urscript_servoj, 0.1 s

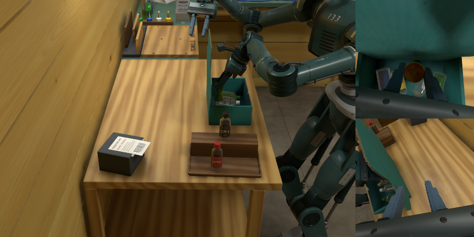R joints 51 43 -18 95 -95 96 -31, 527 -238 256, 29 60 -74, 90 -44 0, 40. L joints 78 11 -88 103 -132 82 75, 466 -68 116, 50 -17 -85, -31 -95 1, 36. Torso joints 427. Base. Camera 798 1414 874, -10 -85 -52, -99 12 -1
servoj([0.8976, 0.7475, -0.3082, 1.6599, -1.6589, 1.6834, -0.5358]) # right
rq_move(162) # right
servoj([1.3578, 0.1918, -1.5425, 1.7957, -2.3074, 1.4393, 1.3104]) # left
rq_move(171) # left
set_torso([0.427])
set_base([0.000, 0.000, 0.0000])

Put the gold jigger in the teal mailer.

servoj([1.3143, 0.1883, -1.5771, 1.7638, -2.3603, 1.3957, 1.3146]) # left
rq_move(182) # left
set_base([0.000, 0.000, -0.0001])
